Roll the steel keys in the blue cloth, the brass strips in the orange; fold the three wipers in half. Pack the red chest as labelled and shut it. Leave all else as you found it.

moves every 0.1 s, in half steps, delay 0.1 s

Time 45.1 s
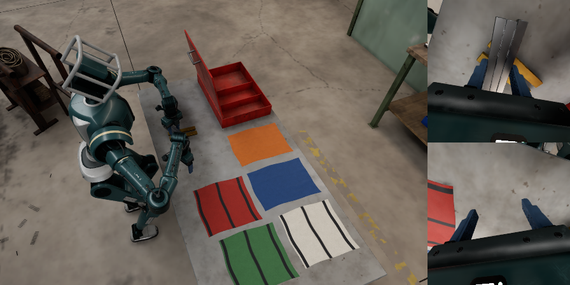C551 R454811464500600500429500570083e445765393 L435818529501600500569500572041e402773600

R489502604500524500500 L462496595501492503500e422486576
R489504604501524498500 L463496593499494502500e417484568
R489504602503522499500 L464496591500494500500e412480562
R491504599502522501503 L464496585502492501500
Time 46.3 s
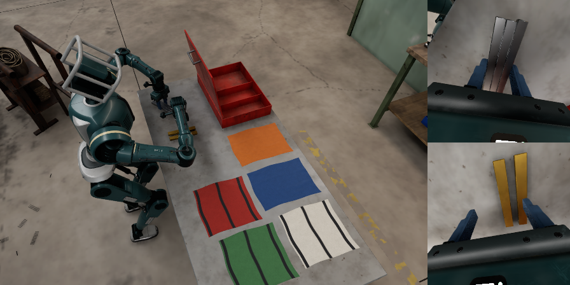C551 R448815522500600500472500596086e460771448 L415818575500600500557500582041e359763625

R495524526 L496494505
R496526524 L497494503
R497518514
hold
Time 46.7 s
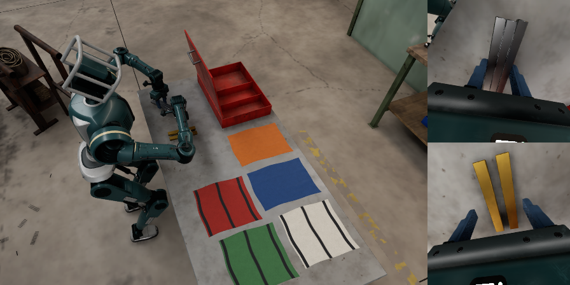C551 R447820527500600500472500596086e459773453 L415817576500600500557500582041e358763625

L500496500
hold
hold
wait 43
R499520497500500500496
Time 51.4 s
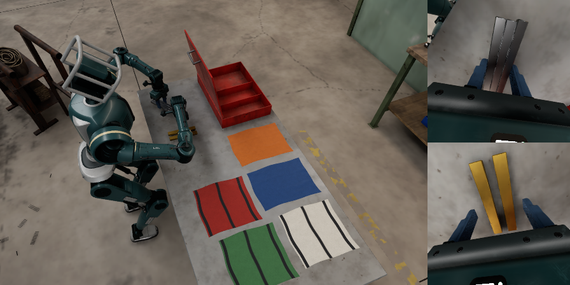C551 R447820527500600500472500596086e459773452 L415817576500600500557500582041e358763625

R499538497500500500492
R499536496
R499524497
hold
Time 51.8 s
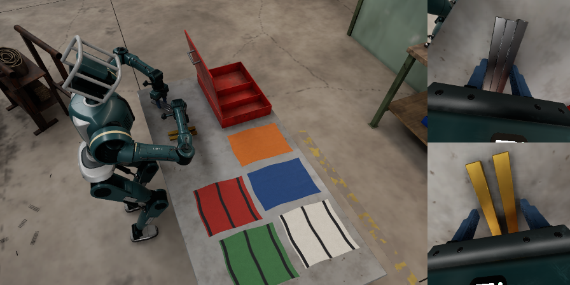C551 R447826526500600500472500596078e458777451 L415817576500600500557500582041e358763625

R500504500
R500500500500500500487
hold
hold
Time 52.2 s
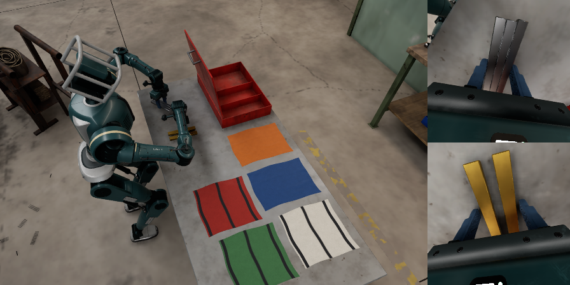C551 R447827526500600500472500596065e458777451 L415817576500600500557500582041e358763625

hold
R500500500500500500487
hold
hold
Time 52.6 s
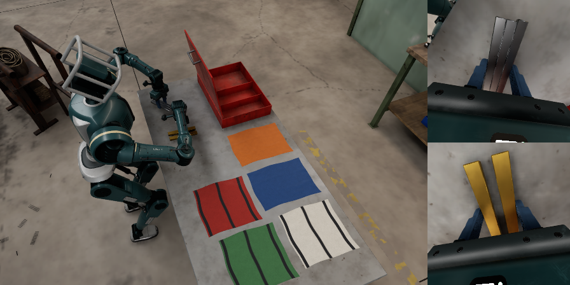C551 R447827526500600500472500596052e458777452 L415817576500600500557500582041e358763625

hold
R501500498500500500460
R501500498500500500460
R498500499500500500460
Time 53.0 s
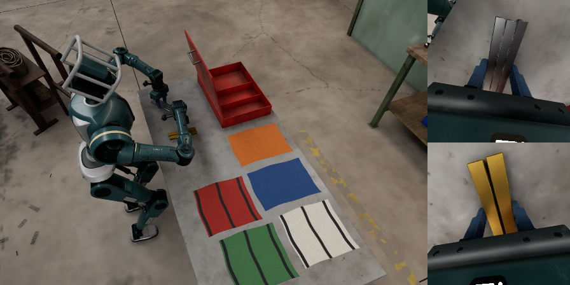C551 R447827526500600500472500596044e458777451 L415817576500600500557500582041e358763625

R498500499500500500460
R498500499500500500460
hold
hold
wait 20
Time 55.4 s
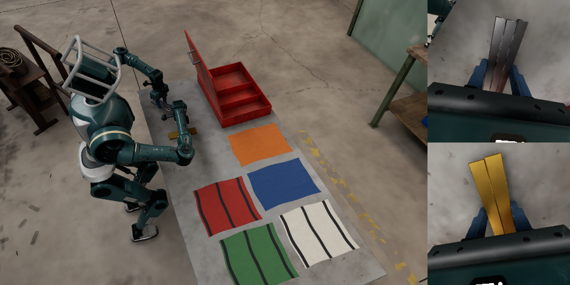C551 R447827526500600500472500596043e458777451 L415817576500600500557500582041e358763625

hold
hold
hold
hold
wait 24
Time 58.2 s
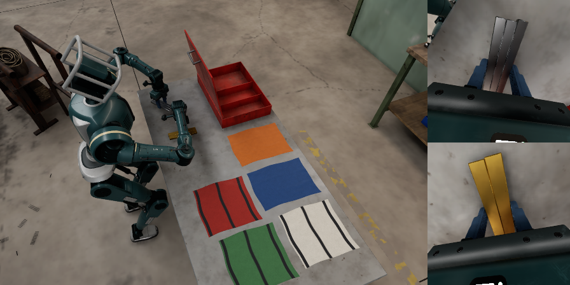C551 R447827526500600500472500596043e458777451 L415817576500600500557500582041e358763625

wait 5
R500498500
R500494500
R500490500
R500486500
R500482500
R500482500
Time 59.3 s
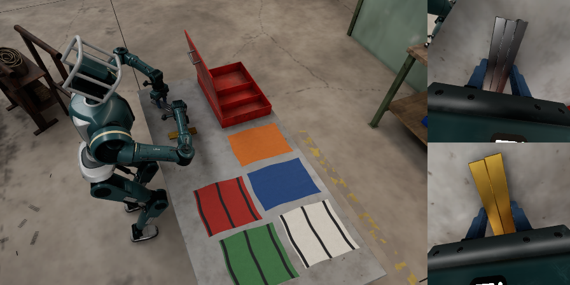C551 R447825526499600500472500596043e458776451 L415817576500600500557500582041e358763625

R499480497
R498478493 L499494497
R498476489 L498490495
R498476482 L498488493
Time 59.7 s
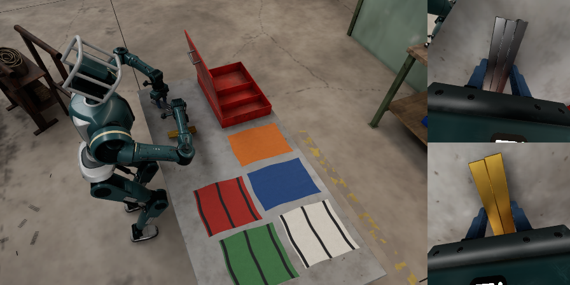C551 R447822525500600500472500596043e459775450 L415817576500600500557500582041e358763625

R497476480e506486483 L500488494
R495476477500498500500e507482481 L500490494500498500500
R495478471500486500500 L500488489500490500500
R496478463500476500500 L502488484502484501500
